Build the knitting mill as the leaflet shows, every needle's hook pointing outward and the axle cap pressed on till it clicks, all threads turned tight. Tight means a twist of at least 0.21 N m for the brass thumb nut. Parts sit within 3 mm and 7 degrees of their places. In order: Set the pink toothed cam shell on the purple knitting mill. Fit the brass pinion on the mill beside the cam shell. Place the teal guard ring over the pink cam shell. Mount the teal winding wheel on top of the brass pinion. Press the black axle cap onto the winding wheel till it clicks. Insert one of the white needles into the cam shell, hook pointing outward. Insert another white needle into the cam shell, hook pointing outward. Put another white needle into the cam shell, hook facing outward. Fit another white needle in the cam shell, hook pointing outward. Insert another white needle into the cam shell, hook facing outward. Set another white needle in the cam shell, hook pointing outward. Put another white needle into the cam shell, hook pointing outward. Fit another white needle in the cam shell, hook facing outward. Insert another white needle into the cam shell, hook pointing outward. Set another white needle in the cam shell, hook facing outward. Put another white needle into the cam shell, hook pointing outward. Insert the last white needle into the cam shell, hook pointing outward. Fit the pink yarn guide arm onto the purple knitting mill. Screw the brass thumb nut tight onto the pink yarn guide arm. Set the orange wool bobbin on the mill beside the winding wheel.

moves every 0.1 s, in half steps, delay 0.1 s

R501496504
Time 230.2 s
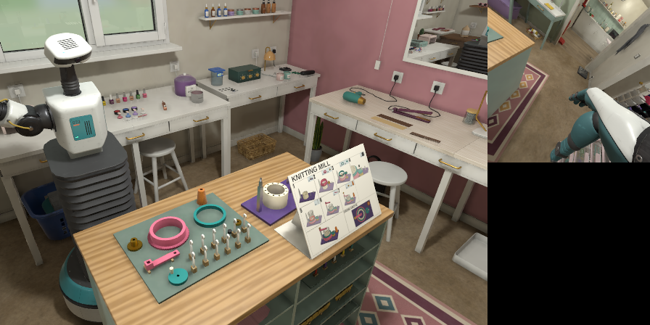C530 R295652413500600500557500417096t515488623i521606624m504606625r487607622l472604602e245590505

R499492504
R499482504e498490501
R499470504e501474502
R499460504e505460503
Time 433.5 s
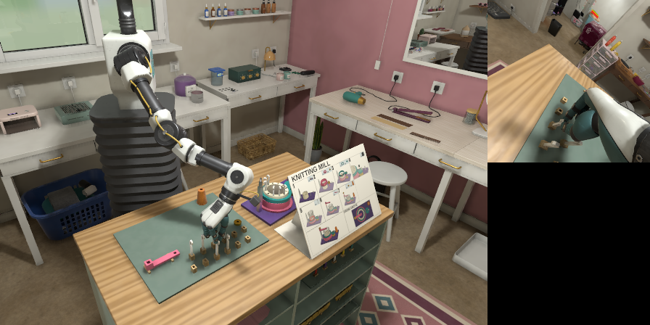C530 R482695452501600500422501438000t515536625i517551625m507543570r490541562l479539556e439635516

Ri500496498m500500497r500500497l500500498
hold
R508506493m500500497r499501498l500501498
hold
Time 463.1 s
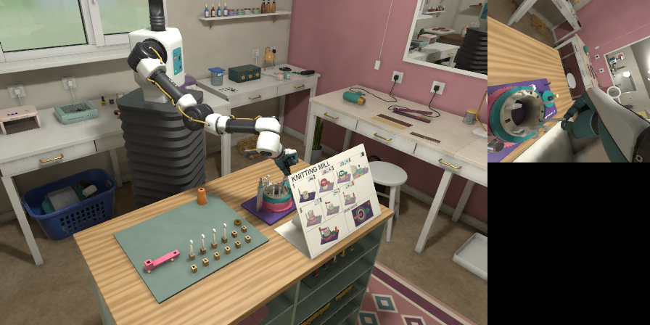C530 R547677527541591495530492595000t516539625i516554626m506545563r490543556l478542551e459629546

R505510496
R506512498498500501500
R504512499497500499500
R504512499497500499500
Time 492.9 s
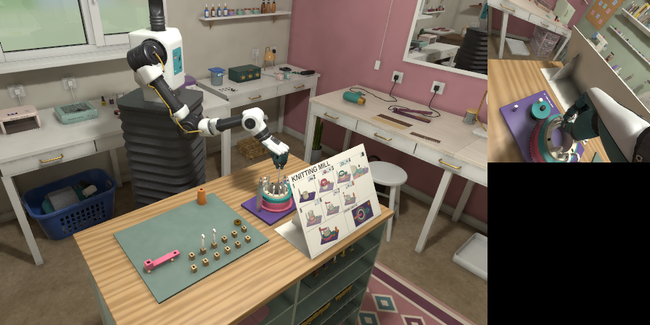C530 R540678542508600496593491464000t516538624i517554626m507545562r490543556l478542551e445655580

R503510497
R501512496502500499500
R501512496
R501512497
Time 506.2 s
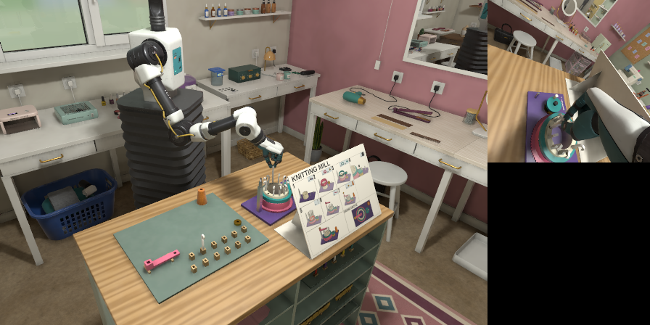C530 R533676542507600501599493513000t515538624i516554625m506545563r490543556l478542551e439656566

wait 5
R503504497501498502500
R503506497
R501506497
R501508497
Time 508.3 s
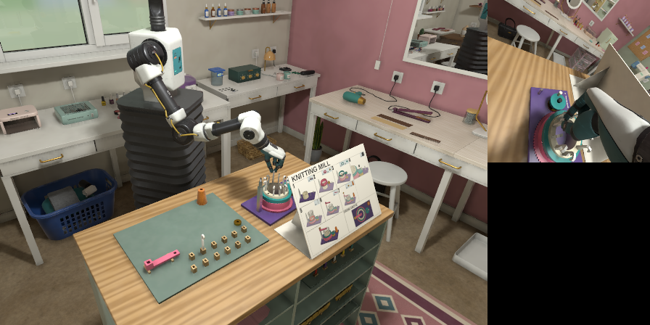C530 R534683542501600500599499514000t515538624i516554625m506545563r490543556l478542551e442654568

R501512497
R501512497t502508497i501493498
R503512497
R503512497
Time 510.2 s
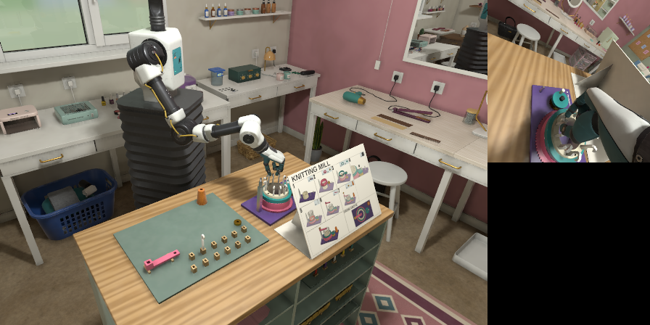C530 R534686542501600500599499514006t515532625i515562626m506544569r490541562l478539557e441655568

R472454480498494501500m500499503r500500502
R442464465498490501500m500500502r500500502
R422480450496488499500m500501502r500500502l501500501
R413494441496486499500
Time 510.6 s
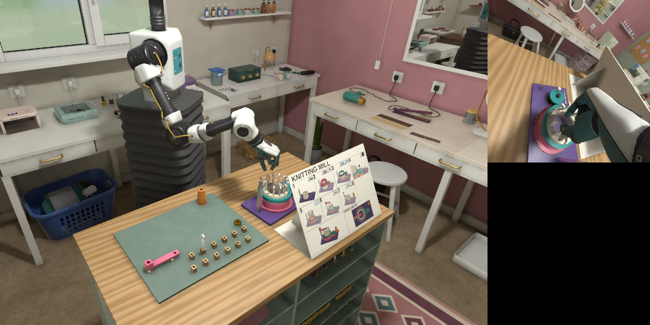C530 R526677537502600498598499519005t515532625i515562626m506542573r490541565l478539559e437656563

R413502436496484499500r500499501
R417506433496484499500
R424508430496484499500
R425508426496484499500
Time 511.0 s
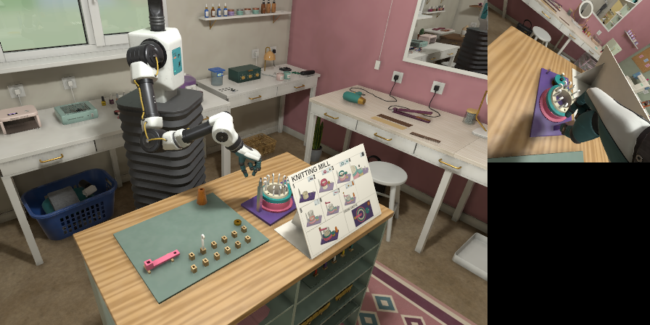C530 R505677522504600493595499531005t515532625i515562626m506543574r490540566l479539559e410652539

R428510423496484499500
R432512417496486499500
R437512413496486499500
R441512410495484497500
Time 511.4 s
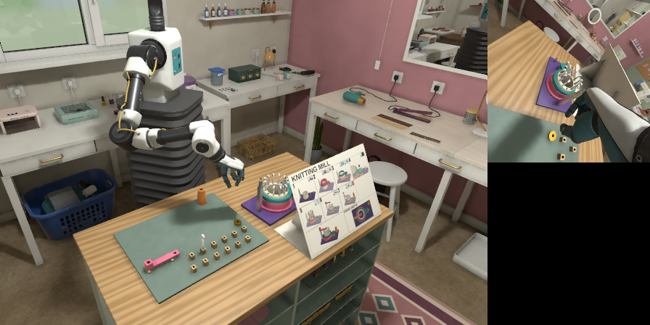C530 R491679507505599490591499541005t515532625i515562626m506543574r490540566l479539559e395640525

R446514408497484497500
R451516404497486497500
R456516401495486497500
R462518399493486498500
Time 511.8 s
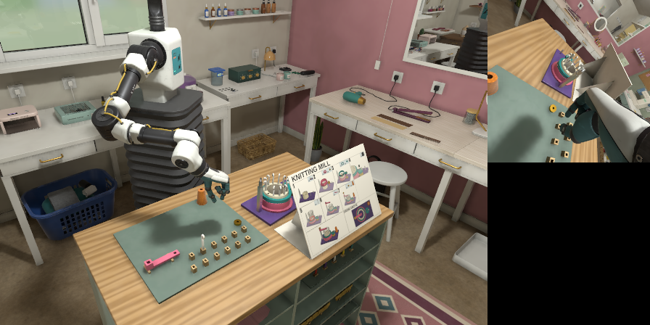C530 R479681487509599488586499551005t515532625i515562626m506543574r490540566l479539559e387623514

R468520397495486497500
R470522398495486497500
R478524408495488497500
R484528421496490499500
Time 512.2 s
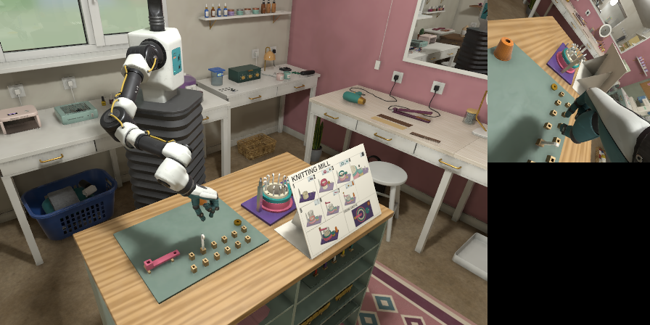C530 R472685467513598485580498560005t515532625i515562626m506543574r490540566l479539559e395624513

R490536444496494501500
R496544468
R498542482
R503532489498500501500
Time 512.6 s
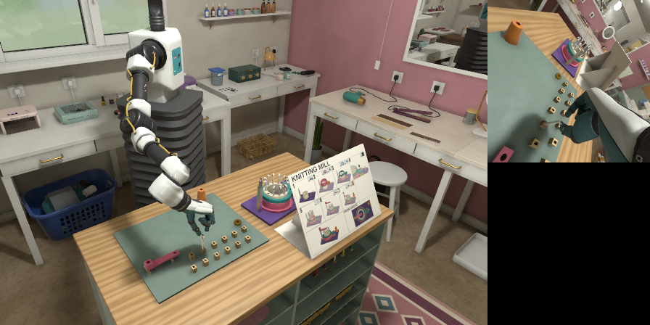C530 R470692459514598485578499563005t515532625i515562626m506543574r490540566l479539559e411625514

R503518489
hold
hold
hold
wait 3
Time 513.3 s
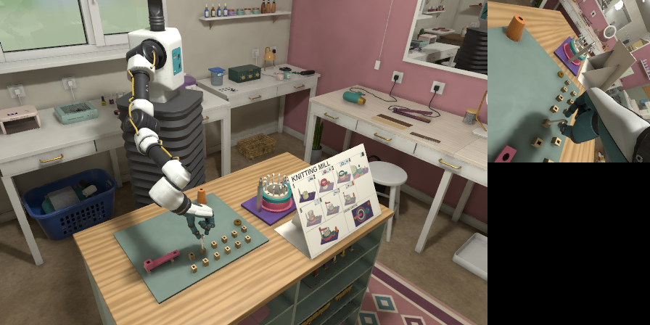C530 R469695459514598484578500563005t515532625i515562626m506543574r490540566l479539559e414625515

R504508488501502502500t500506500i501495500
hold
R504506488t500506500i501494500
R504506488500502500500t500506500i500494500
R504506488t500506500i500494500
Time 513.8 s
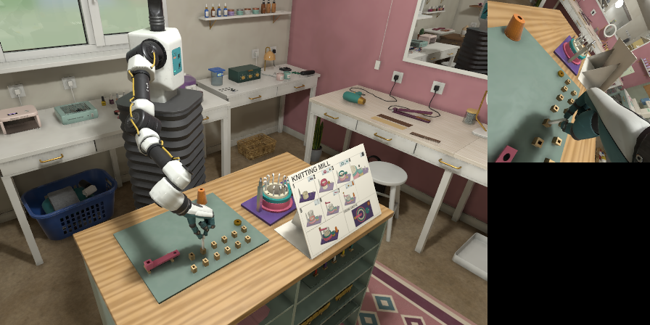C530 R469695458513598484578500562000t515538625i516557626m506543574r490540566l479539559e415625515

Rt500504498i500496498
Rt501508497i501492497m500500498r500501498l500500499
Rt502511496i502492496m500500497r500500497l500500497
Rt502513496i501494497m500500497r500500497l501500497
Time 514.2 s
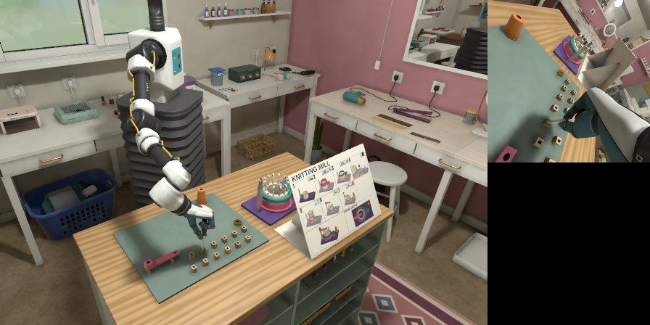C530 R469695458513598484579500562000t514538625i516553626m506543573r490540566l479539559e415625515

Rm500500497r500500497
Rt501510497i501492497m500500497r500500497l501501498
hold
Rt501508497m500500497r500500497l500500498
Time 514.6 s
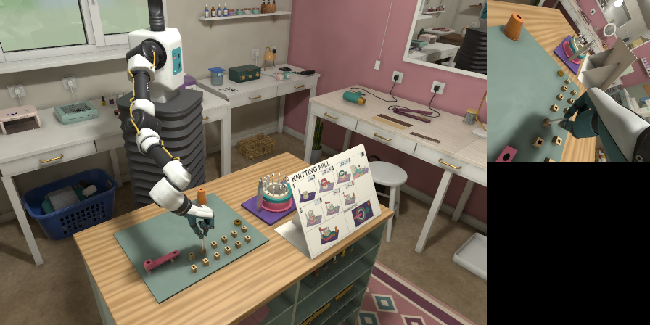C530 R470695458513598484579500562000t515540625i516556626m506543569r490540561l479540555e415625515

Rm500500497l500500498
hold
Ri502490496m500500497r500501498l500501498
hold
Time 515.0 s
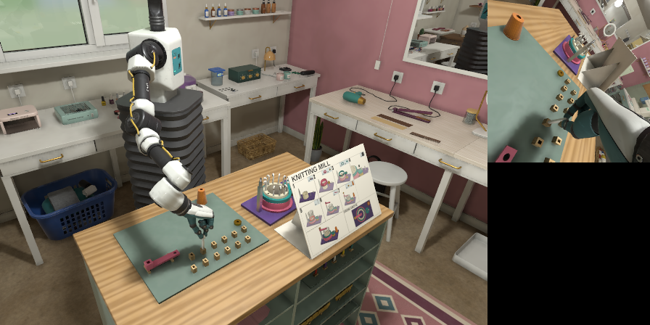C530 R470695458513598484579500562000t515540624i516556626m507543566r490540559l479540553e415625515

R504506486
Rt501509497i501491497m500501499r499501498l500501499
hold
hold
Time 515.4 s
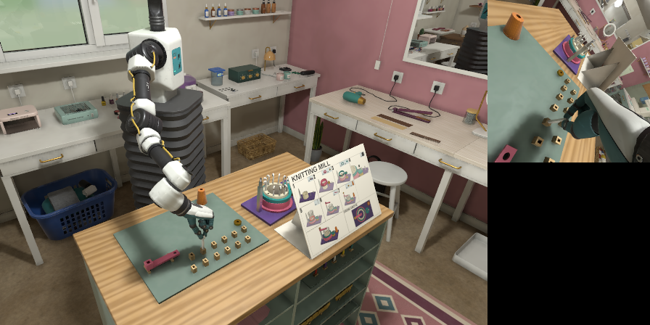C530 R470695458513598484579500562000t515540624i516555625m507544563r490541557l478542551e416625515

R502480487m500501499r500502499
R509456489500502500500
R537448503500516500500
R568450520502530499500
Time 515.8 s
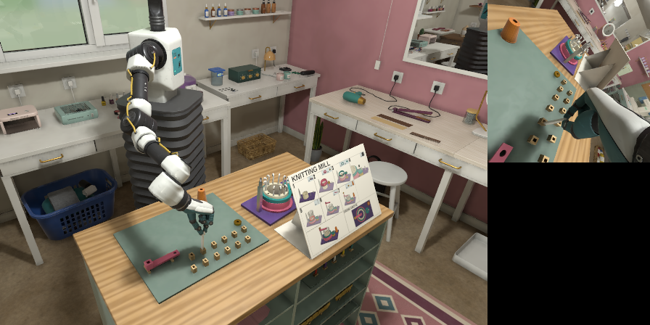C530 R471688457512598483580500560000t515540624i516555626m507545563r490543556l478542551e412625514

R587456534504540499500
R595462540501548497500
R596468548501552496500
R594468553501552496500
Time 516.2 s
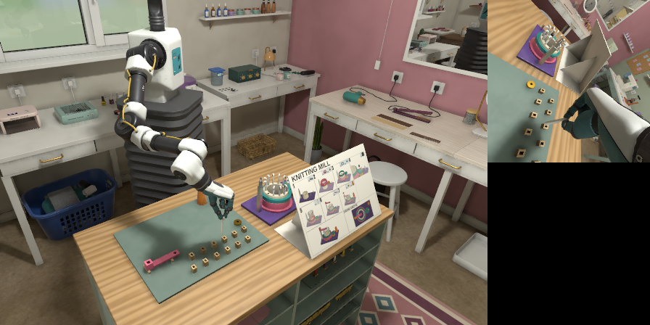C530 R489679466507598481595499532000t515540624i516555626m507545562r490543556l478542551e405629516

R587470559501552496500
R587470566501556496500
R579474573499558496500
R574476577499558496500
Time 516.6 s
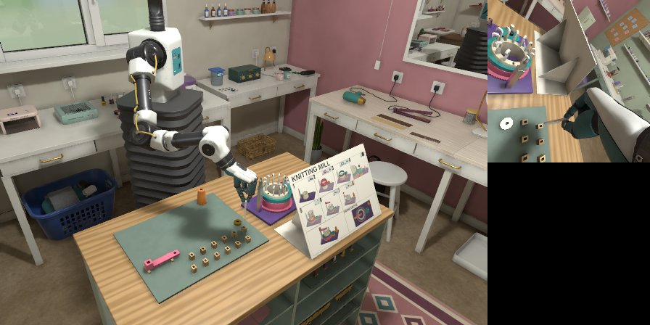C530 R509671483502598479599496488000t515540624i516555626m507545562r490543556l478542551e418645531

R566482584499556498500
R559486590499556498500
R552492592497554499500
R544500595498552501500
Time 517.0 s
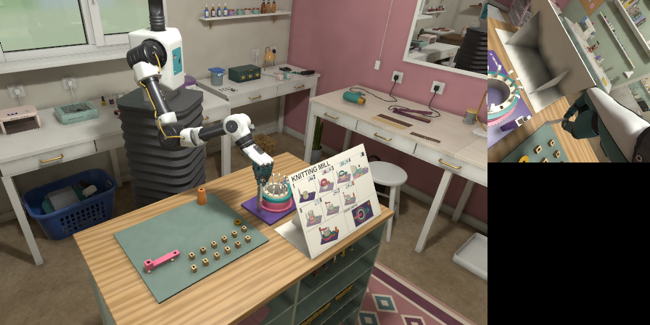C530 R520667500497598479588493453000t515540624i516555626m507545562r490543556l478542551e433652549

R536510589498548501500
R528520577498540501500
R519530557500528500500
R511540534500518500500
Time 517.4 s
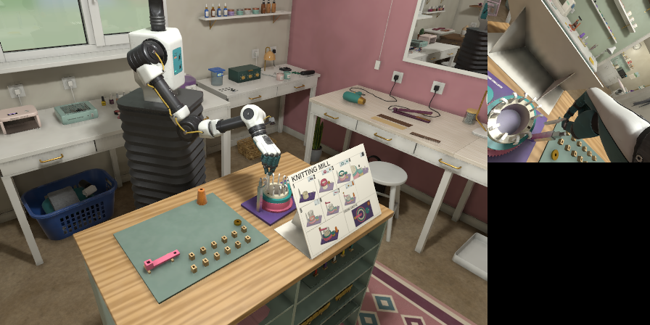C530 R527669519491598480568491427000t515540624i516555626m507545562r490543556l478542551e446653572

R505540515
R503532503
R502520499501500502500
hold
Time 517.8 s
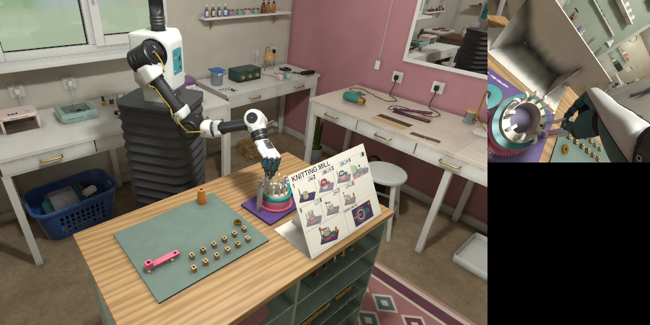C530 R527677522490598481564491423000t515540624i516555626m507545562r490543556l478542551e447653578

hold
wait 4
R502500499
hold
R502500499
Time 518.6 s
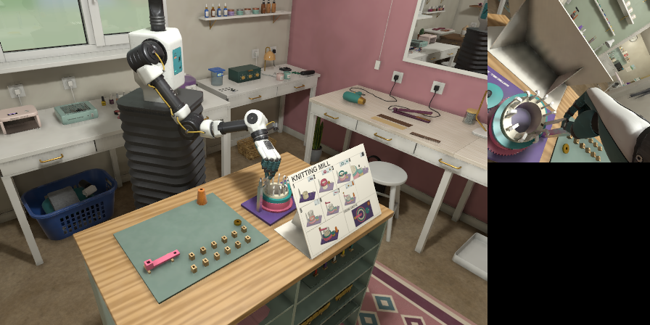C530 R527677522489598481564492423000t515540624i516555626m507545562r490543556l478542551e447653578

hold
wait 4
R503504501500504500500
R504504505500506500500
Rt503509498
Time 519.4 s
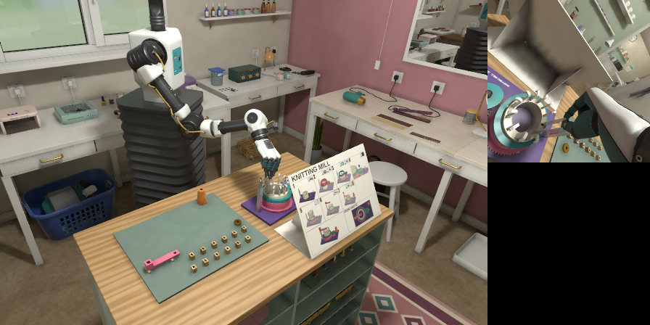C530 R527677523489597481562492422000t515540624i516555626m507545562r490543556l478542551e447653579

R502502499
hold
hold
hold
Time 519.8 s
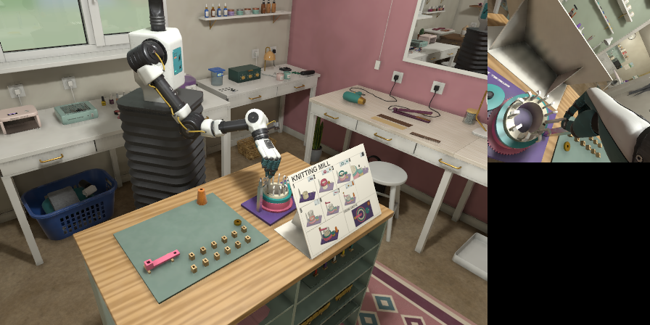C530 R528677524489598481562492422000t516540625i516555626m507545562r490543556l478542551e447653579

Rt501509497
hold
hold
hold
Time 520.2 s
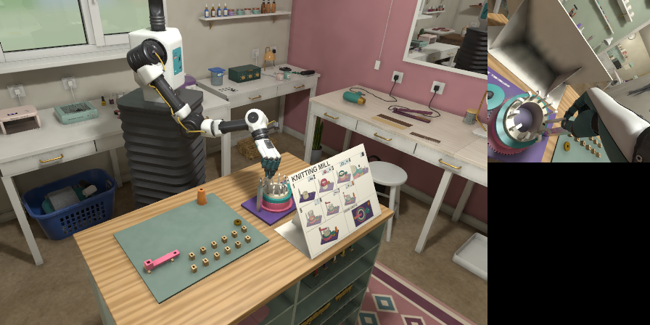C530 R528677524489598481562492422000t516540625i516555626m507545562r490543556l478542551e447653579

R501502497501498502500
R502504499501494502500
R502502499503494501500
R499504498503494503500
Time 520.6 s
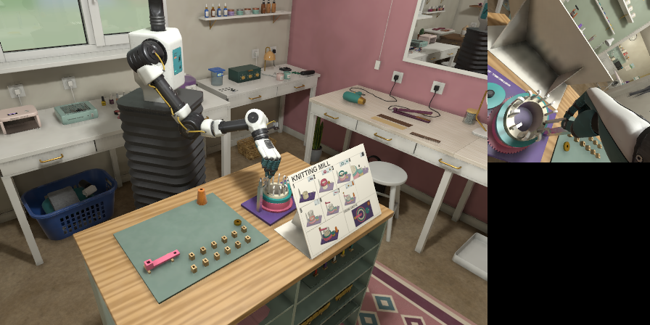C530 R528677524489597481563492423000t516540625i516555626m507545562r490543556l478542551e447653579

R501502497501494504500
R502502499501496502500
hold
hold
